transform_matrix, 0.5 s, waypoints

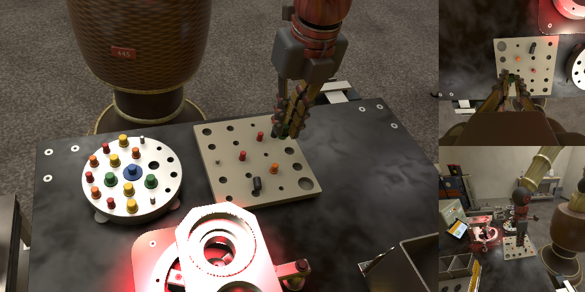R 466 372 96, 0 1 -100, 36 -93 -1, 12. Base. Camera 920 265 547, -65 0 -76, -10 99 8
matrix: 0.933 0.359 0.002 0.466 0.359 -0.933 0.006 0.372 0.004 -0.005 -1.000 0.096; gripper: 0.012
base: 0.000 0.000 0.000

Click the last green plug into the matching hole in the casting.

matrix: 0.934 0.358 0.000 0.534 0.358 -0.934 0.004 0.187 0.002 -0.004 -1.000 0.097; gripper: 0.000
